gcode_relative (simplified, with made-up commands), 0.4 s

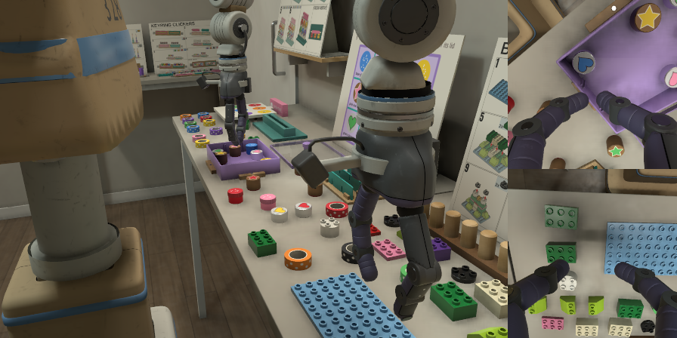R 313 -330 117, 0 0 -100, 0 100 0, 43, tips 0 -30 146, 0 29 146. L 325 320 89, 0 0 -100, 55 83 0, 7, tips 0 12 146, 0 -11 146. Base. Camera 111 -656 363, 23 92 -33, 96 -26 -5

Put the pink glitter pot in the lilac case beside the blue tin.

T1 G91 G1 X0.0 Y-0.8 Z-0.3 A0.0 B0.0 C0.0 S43.2
T2 G91 G1 X4.7 Y-101.5 Z0.8 A0.2 B-0.1 C0.0 S6.8
